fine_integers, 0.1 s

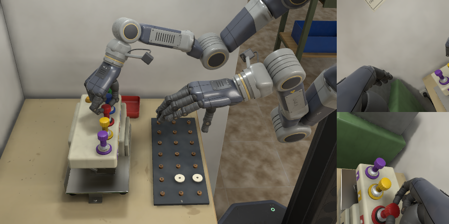R 646 -52 990, 1 -1 -100, 71 70 0, 10, tips 18 29 106, 18 65 108, 6 43 65, -10 40 59, -21 39 53. L 467 191 1138, 47 0 -88, -88 -1 -47, 96, tips 15 12 123, 21 -106 124, 4 -106 125, -13 -107 122, -28 -104 102. Base. Camera 610 818 1661, -13 -78 -62, -99 14 4
64594,-5237,98952,12088,28920,-53,1049,1820,2862,10623,1795,6499,10756,630,4324,6548,-959,3977,5850,-2093,3903,5272,46701,19120,113754,-19536,19402,-4857,9600,1505,1200,12308,2110,-10566,12423,401,-10620,12530,-1254,-10689,12154,-2814,-10437,10222,0,0,0

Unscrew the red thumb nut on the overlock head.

64635,-5251,98958,11697,29146,-16,1329,1776,2611,10622,1798,6758,10754,630,4326,6760,-959,3979,5956,-2091,3905,5377,46679,19131,113760,-19541,19404,-4856,9600,1505,1200,12308,2110,-10567,12423,401,-10620,12530,-1254,-10689,12154,-2814,-10437,10222,10,-13,-3
